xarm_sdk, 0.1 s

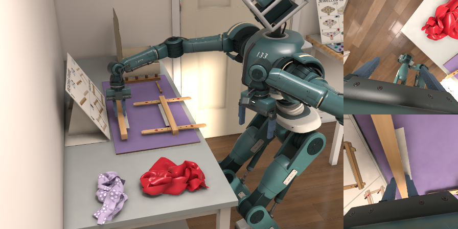R 629 -273 52, 4 20 -98, -99 14 -1, 25. L 298 337 247, -1 0 -100, 34 -94 0, 110. Base. Camera 951 1355 971, -29 -82 -49, -94 34 -2
right.set_servo_cartesian([629.0, -273.4, 52.3, -179.6, 11.7, -98.2])
right.set_gripper_position(195)
left.set_servo_cartesian([298.1, 336.7, 246.8, -179.8, 0.4, 20.2])
left.set_gripper_position(850)
base.move(0.0, 0.0, 0.0)

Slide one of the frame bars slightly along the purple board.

right.set_servo_cartesian([629.0, -273.4, 44.8, -179.6, 11.7, -98.3])
right.set_gripper_position(119)
left.set_servo_cartesian([298.0, 336.9, 246.6, -179.8, 0.4, 20.2])
